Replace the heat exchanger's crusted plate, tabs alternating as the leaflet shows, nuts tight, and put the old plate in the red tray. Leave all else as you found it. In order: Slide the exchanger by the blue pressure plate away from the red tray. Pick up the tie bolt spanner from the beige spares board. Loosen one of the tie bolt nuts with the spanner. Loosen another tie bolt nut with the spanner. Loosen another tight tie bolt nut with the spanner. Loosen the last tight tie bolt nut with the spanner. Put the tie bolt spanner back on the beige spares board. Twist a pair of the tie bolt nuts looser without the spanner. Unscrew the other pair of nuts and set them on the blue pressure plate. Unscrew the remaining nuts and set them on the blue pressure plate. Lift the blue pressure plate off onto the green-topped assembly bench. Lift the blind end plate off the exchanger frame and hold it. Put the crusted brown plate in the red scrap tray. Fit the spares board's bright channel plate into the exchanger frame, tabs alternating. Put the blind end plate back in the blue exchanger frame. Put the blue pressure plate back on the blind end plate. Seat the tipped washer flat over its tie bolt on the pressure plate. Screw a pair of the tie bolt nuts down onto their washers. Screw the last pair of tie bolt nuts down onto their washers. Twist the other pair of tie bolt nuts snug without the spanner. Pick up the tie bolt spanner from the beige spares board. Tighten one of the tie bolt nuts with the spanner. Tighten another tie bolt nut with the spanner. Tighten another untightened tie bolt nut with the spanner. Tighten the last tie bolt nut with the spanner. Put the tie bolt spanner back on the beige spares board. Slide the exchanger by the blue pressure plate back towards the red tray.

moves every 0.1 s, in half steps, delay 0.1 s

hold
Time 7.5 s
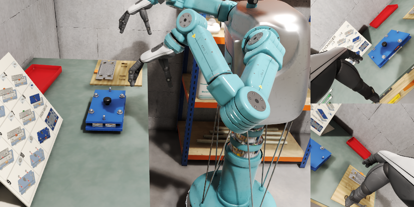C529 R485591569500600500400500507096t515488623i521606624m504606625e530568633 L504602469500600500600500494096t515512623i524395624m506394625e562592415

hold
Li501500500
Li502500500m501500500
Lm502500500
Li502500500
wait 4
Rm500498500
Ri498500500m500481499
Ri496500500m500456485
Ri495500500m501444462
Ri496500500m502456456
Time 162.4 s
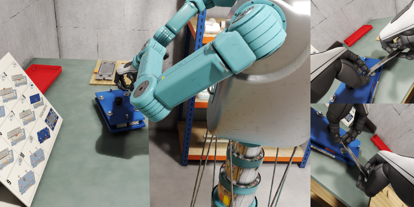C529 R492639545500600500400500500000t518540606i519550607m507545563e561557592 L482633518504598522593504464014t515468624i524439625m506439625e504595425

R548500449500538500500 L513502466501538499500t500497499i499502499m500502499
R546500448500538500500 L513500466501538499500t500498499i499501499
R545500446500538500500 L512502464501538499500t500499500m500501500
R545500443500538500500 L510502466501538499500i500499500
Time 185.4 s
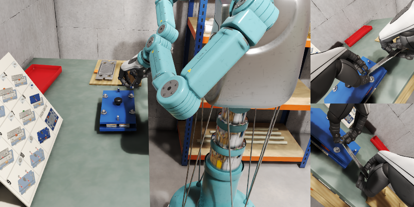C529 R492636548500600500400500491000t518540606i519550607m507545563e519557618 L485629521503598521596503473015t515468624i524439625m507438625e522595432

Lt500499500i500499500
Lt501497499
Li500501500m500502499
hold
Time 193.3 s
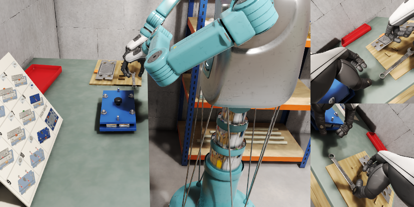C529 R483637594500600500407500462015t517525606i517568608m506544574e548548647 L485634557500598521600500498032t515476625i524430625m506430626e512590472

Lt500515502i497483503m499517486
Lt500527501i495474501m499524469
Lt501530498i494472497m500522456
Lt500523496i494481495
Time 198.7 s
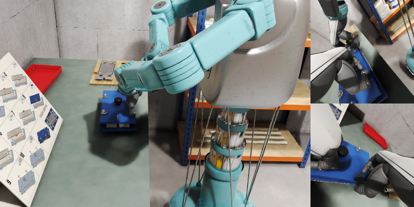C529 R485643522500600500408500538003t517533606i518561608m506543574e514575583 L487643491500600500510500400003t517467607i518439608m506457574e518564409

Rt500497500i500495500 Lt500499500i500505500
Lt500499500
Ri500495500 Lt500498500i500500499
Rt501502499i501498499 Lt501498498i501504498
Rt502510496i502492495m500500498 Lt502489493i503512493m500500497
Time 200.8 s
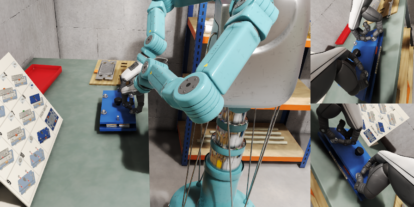C529 R484642522500600500418500443001t519534607i518557609m506544563e512558601 L487642491500600500589500454001t516465607i519442609m506456563e532587411

R501504499500418500500 L503500494500416500500
R501502499500448500500 L503500494500448500500
R503502500500470500500 L503502494500472500500
R503502500500478500500 L501502496499480499500
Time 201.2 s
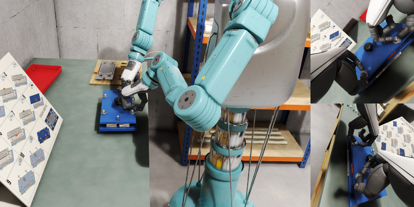C529 R484642522500600500455500411001t519534607i518557609m506544563e509546595 L487642491500600501600500502001t516465607i519442609m506456563e533596420

R503502500500480500500 L503502497499480499500
R503504500503480500500 L504502496499480499500e495508517
R501502499501480501500 L504502496500480500500
R501502499500480500500e497482465 L504502496499480499500
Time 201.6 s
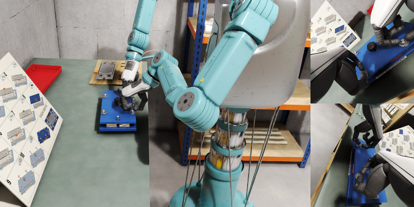C529 R484642522500600500468500405001t519534607i518557609m506544563e507539588 L487642490499600500599500516001t516465607i519442609m506456563e533598424

R500502500500480500500 L503502497499480499500
R501502501501478499500e500498489 L503502497499480499500
R503502500501474501500 L503502497500474500500
R503502500501468501500e500506492 L504502496499466499500
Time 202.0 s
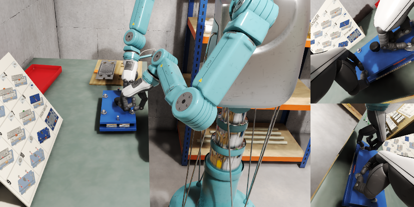C529 R484642521500600499483499402001t519534607i518557609m506544563e507538584 L487642490499600500595501531001t517465607i519442609m506456563e533601428

R503502500500462500500 L504502496499462499500
R503502500500458500500e498518490 L506502497499462499500
R503502500500458500500 L501500501500462500500e524538553
R501502501501468501500e500520497 L504502498500468500500e553550561
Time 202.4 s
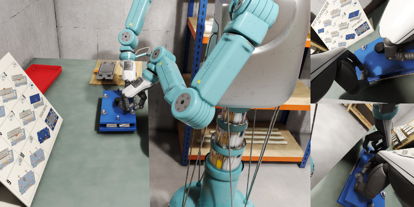C529 R484642521500600500509500400001t519534607i518557609m506544563e507541582 L488642490499600500584501555001t517465607i519442609m506456563e534606437

R503502503501482501500t500521485i505478482m500501500 L504502496
L504502496499496499500
hold
L503502497499500499500
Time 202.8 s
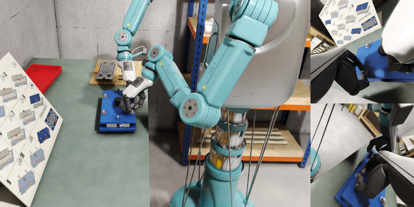C529 R484642521500600500519500402002t518535607i518557609m506545563e507542582 L488642490499600500577500564001t517465607i519443609m506456563e539610442

hold
Rt501516490i504482487 Lt504483489i503516489
Rt500506497i501493497 Lt502494497i501506497
Rt500499500i500501500 Lt500501500i500499500
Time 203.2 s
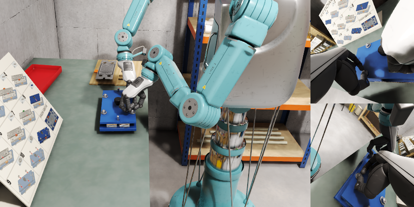C529 R484642521500600500520500402001t518535607i518557609m506545563e507542582 L488642490499600500577500564001t518466607i519443609m506456563e539610442

Rt500498500 Lt499501500
Rt500497500i500502500 Lt499502500i500497500
Rt500496500i500502500 Lt499503500i499496500
Rt500494501i499507499m500499502 Lt500506500i499493500m500500502
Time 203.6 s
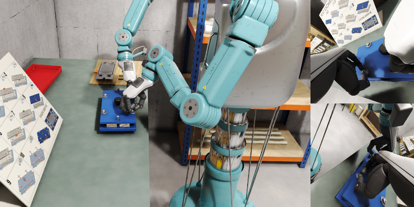C529 R484642522500600501520501402004t518533607i518559609m506545563e507542582 L488643490500600500577500564004t518467607i519441609m506456563e540610442

Rt500496500i499508499m500499505 Lt500504500m500500506
R499500499m500498507 Li499496499m500500507
Ri500501499m500499507 Lm500500506
R499498499500506500500m500500506 L501498501500508500500m500500505
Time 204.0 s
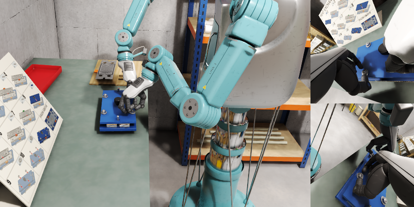C529 R484642522500600500520500402012t518528607i517567608m506544569e507542582 L488643490500600500577500564011t517471607i518435608m506456569e540610442

R499494499500540500500m500500504 L499492501500540500500m500501504
R499488501500578500500t499500500 L497488500500576500500
R500488503500598500500 L499490499500596500500m500500502
R499494501499600501500m500500501 L500496500501602499500
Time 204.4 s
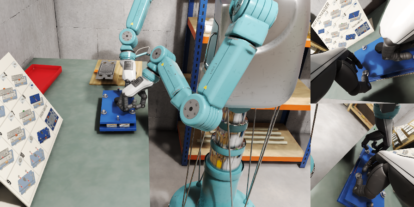C529 R484641522500600500484500401011t518528607i518566608m506543573e507537586 L488641490499600499595501533011t518472607i517434608m506457573e539605429

R499498501499600501500e503524535 L499498501501602499500t500500499
R500500503499600501500e506568552 L499498501501602499500
R503502506500600500500e512606552 L499500501501602499500
R500502506503600500500e518626531 L499502501501602499500
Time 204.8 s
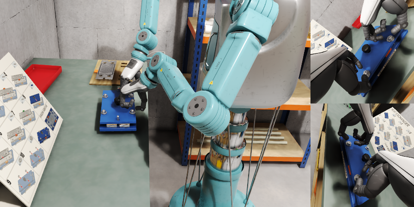C529 R484640522500600499423500436011t517528607i518566608m506543574e509549595 L488641490500600499592500462011t518471606i517434608m506456574e538591411

R500502506503600500500 L499502501501600499500
R499502504501598501500 L497500500503596500500
R500502500500594503500 L497500500503594500500e452444496
R500502500501592501500 L497500500501592499500
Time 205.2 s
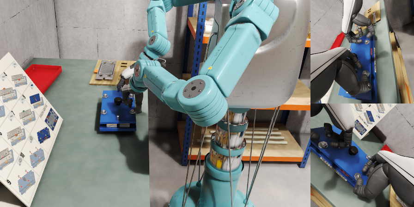C529 R485641523501600499400501502011t517528607i518566608m506543574e511566589 L488641490500600499546499411011t518471606i517434608m506456574e530579407

R500502500503566503500e505526445 L497500503501566499500
R500500500503530503500 L499498504503532500500
hold
hold
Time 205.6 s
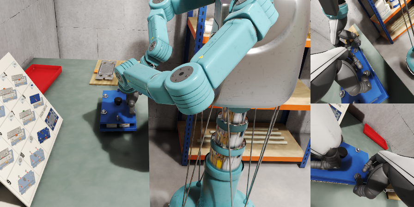C529 R485641523500600500408500539011t517528607i518566608m506543574e512570582 L487641491499600500509500400011t518471606i517434608m506456574e525576409

hold
hold
R499506499500506500500t500501500i500499500 L500508500t500499500i500501500
R500512500500510500500t500505499i500495500 L500512500499502499500t500495500i500505500
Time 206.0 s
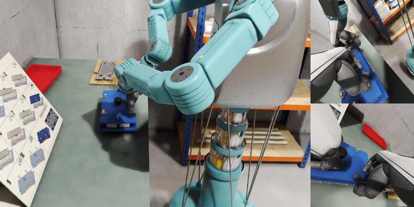C529 R485641523500600500408500539011t517528607i518566608m506543574e512570582 L487641491500600500509500400011t518471606i517434608m506456574e525576409

R500510500500504500500 L500510500499498499500
R500504500500494500500t500504500i500495500 L500504500500492500500i501505500
R500500500500488500500i500495500 L501500499500488500500i501505500
R500500500500480500500i500495500 L501500499500480500500t500499500i501505500
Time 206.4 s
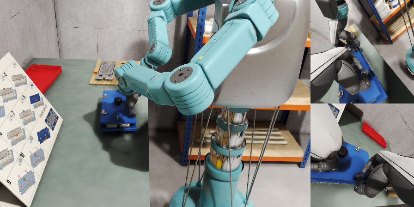C529 R485643522500600500408500539004t517533606i518561608m506543574e512571582 L487643491500600500512500401004t518467606i518439608m506456574e526577409

R497500500500454500500t500502500i500495500 L500500500500452500500t500499500i500505500e534528490
R497500500500424500500t501503500i501495500e490462557 L501502499500424500500t500498500i499500500e555550491
R499500501500406500500t501502498i501497498 L501502496499408501500t500501500i500501499
R500502500499402499500t501512493i502489493m500500498e505472573 L498500496499402501500t501493496i502509495m500500499
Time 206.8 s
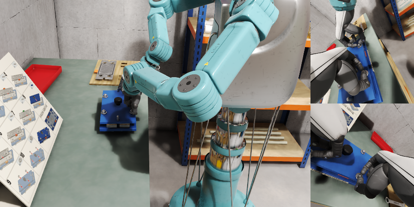C529 R484642522500600500400500501002t518533608i518557609m506543574e511564592 L488643491501600500549500413003t517466607i518441609m506456574e534585408

R500502497499402499500t502519487i504482486m500500497 L498500496501400501500t502485491i504517489m500500497
R500500497499404499500t502521486i505480485 L501500496501400501500t503479487i505522485
R503500494500402500500t502522486i505479485m500500497 L503500497500402500500m500500497
R504500493500406500500t501521487m500500497e481416474 L504500498500408500500t504478486m500500497
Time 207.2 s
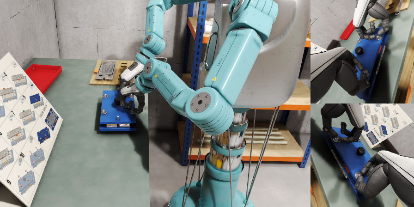C529 R483643523500600500422500437001t520535606i518558608m506543571e511556601 L487643490500600500594500465002t516466607i518443608m506456571e541598416

R505500494499432499500m500500497e480422457 L504500498499432501500m500500497
R504500496499460499500t500521486i505478485m500500497 L504500498500458500500t504478485m500500497
R506500497500474500500 L504500498499474499500m500500497
R506502497500476500500i505478484m500500497 L504500498499478499500
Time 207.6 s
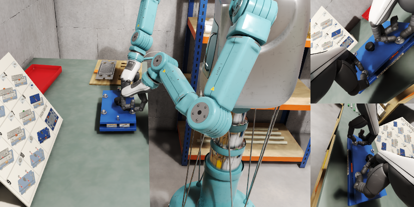C529 R483642522500600499455499410000t520535607i518558609m506543568e508544594 L487642490500600501600500507001t516466607i519443608m506456568e543605426

R506502497501478499500 L504500498499478499500m500500497
R506502497501478499500m500500497 L504500498499478499500
R506500497500478500500 L504500498499478499500
R504500496500478500500e499490477 L504500498500478500500t505478484m500499498
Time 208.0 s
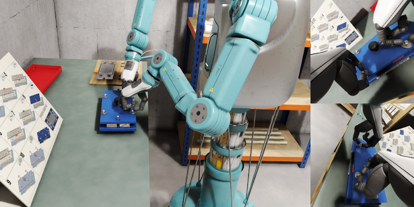C529 R483642522500600499470499405000t520535607i518557609m507543565e507539587 L487642490500600500597500523001t516466607i519443608m507456565e543608431

R506500497500464500500m500501499e498502479 L504500498500464500500
R506502497501436501500e498512473 L504502498499436499500
R507502498503430500500e498520476 L504500501499432499500
R506502500503456500500 L503500503499458499500t504480486i504519488m500500499
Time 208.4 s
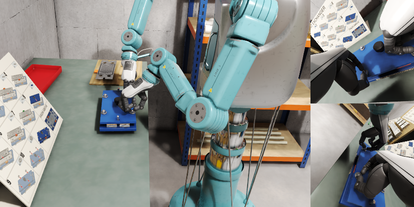C529 R483642521499600499503499400001t519535607i518557609m507544563e507540582 L488642490500600500584500554002t517465607i518443608m506455563e544612443

R506502503501486499500 Lt504478484i504520486
hold
hold
Lt504478484i504520486
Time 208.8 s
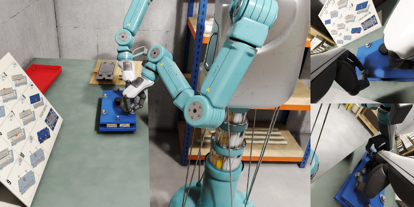C529 R483642521500600500515500401001t519535607i518557609m506544563e507541582 L488642490500600500577500563001t517465607i519443608m507455562e543613445

Rt500517488i504482487m500501499 Lt503482488i503517489
Rt500507496i502492496m500501500 Lt501492496i501507497
Rt500499500i500501500m500499500 Lt500501500i501500500
Rm500499501 Li500499500
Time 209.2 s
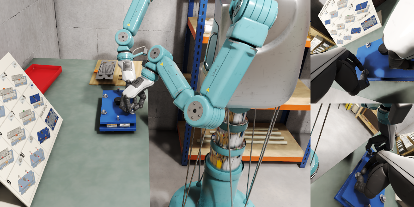C529 R483642521500600500515500401001t518535607i519558609m506545563e507541582 L488642490500600500578500563002t517466607i519443609m507455562e543612445

Rt501497500i499502500 Lt500503500i500498500
Rt501496500i500502499 Lt500504500i499497500
Rt500494500i499505499m500500501 Lt500506500i499494500m500500501
Ri499507499m500499505 Li499493499m500501506
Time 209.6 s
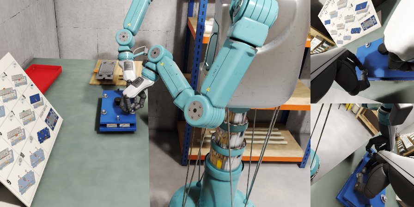C529 R484642522500600500515500401005t519532607i518560609m506544564e507541582 L488642490500600500578500563006t517468607i519440609m507455562e543613445

Rt499497500m500500506 Lt500502500i499495499m500500507
Ri500502500m500500506 Lm500500506
R499500499500504500500i500499500m500500506 L500500500500506500500m500500506
R499498499500542500500 L499498499500544500500i500501500m500501505
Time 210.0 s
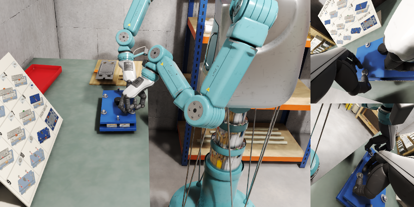C529 R484642522500600500515500401011t518529607i517566608m506544570e507541582 L488642490500600500578500563011t517471607i517434608m507456569e543612444

R499494499500588500500m500500503 L499496499501588501500
R500492500500612500500 L499494499501612501500e493448376
R500492500499616501500e504518548 L500492500500616500500m500500501
R500496503499614501500e507564556 L497494500500616500500
